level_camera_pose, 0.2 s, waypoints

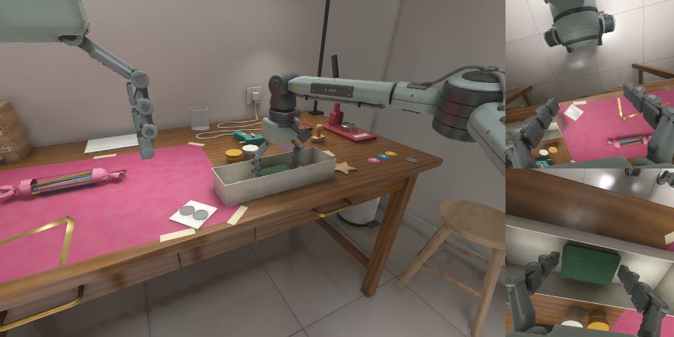R 66 331 598, -3 100 6, -90 0 -44, 108. L -168 106 203, 0 100 0, -90 0 -44, 116. Camera 358, 0 47 89, 100 0 0
R517583399497600506410500456108 L458527301500600500410500456116

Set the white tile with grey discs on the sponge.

R517582399
